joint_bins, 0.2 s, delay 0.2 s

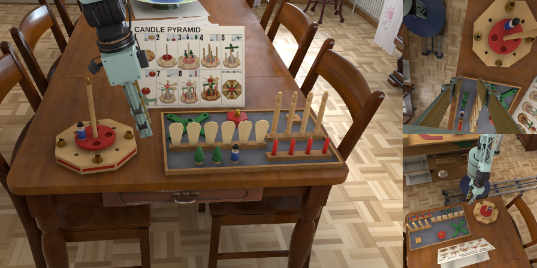R joints 23 26 123 -26 28 86, 596 -313 921, 2 -23 -97, 100 7 0, 47. Torso joints 33. Base. Camera -358 -345 1544, 82 -11 -57, -11 -99 4

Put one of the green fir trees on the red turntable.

140 137 119 128 125 119 68 128 128 128 128
